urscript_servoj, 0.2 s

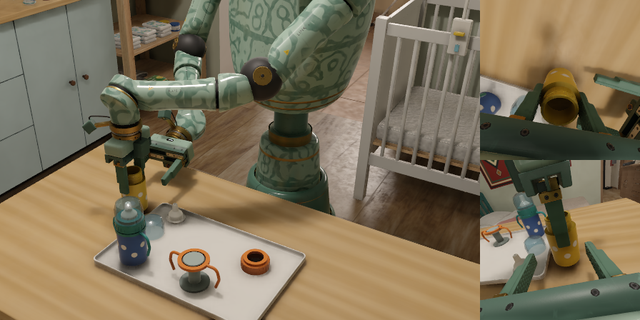R joints 25 11 -70 73 -63 -36 -65, 482 54 66, 85 48 -20, 49 -87 0, 78. L joints 51 -1 -44 51 65 -109 8, 536 74 78, 0 1 -100, -87 -50 0, 53. Torso joints 426. Base. Camera 979 1089 763, -51 -70 -50, -81 59 1
servoj([0.4309, 0.1837, -1.2259, 1.2711, -1.1012, -0.6260, -1.1396]) # right
rq_move(74) # right
servoj([0.8918, -0.0129, -0.7668, 0.8857, 1.1356, -1.9017, 0.1392]) # left
rq_move(132) # left
set_torso([0.426])
set_base([0.000, 0.000, 0.0000])

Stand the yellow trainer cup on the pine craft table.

servoj([0.8907, -0.0182, -0.7748, 0.8540, 1.1149, -1.8548, 0.1112]) # left
rq_move(155) # left
set_base([0.000, 0.000, -0.0006])
